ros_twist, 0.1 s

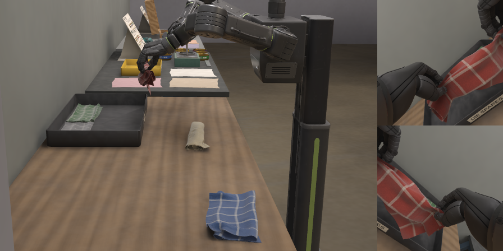R 552 -100 221, 29 0 -96, 96 1 29, 0, tips 13 36 102, 18 49 105, 3 48 105, -11 45 103, -23 45 91. L 552 64 220, 29 0 -96, -96 3 -29, 1, tips 14 -35 103, 18 -50 105, 4 -49 105, -11 -45 103, -23 -46 92. Base. Camera 454 2051 570, -3 -96 -27, -100 3 1

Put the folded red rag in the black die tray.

right_twist: {linear: {x: 0.000, y: 0.000, z: 0.000}, angular: {x: 0.00, y: 0.00, z: 0.00}}
right_gripper: {position: 0.000}
right_thumb: {thumb_x: 0.000, thumb_y: 0.000, thumb_z: 0.000}
right_index: {index_x: 0.000, index_y: 0.000, index_z: 0.000}
right_middle: {middle_x: 0.000, middle_y: 0.000, middle_z: 0.000}
right_ring: {ring_x: 0.000, ring_y: 0.000, ring_z: 0.000}
right_little: {little_x: 0.000, little_y: 0.000, little_z: 0.000}
left_twist: {linear: {x: 0.000, y: 0.000, z: 0.000}, angular: {x: 0.00, y: 0.00, z: 0.00}}
left_gripper: {position: 0.000}
left_thumb: {thumb_x: 0.000, thumb_y: 0.000, thumb_z: 0.000}
left_index: {index_x: 0.000, index_y: 0.000, index_z: 0.000}
left_middle: {middle_x: 0.000, middle_y: 0.000, middle_z: 0.000}
left_ring: {ring_x: 0.000, ring_y: 0.000, ring_z: 0.000}
left_little: {little_x: 0.000, little_y: 0.000, little_z: 0.000}
cmd_vel: {linear: {x: 0.080, y: -0.173}, angular: {z: -0.01}}
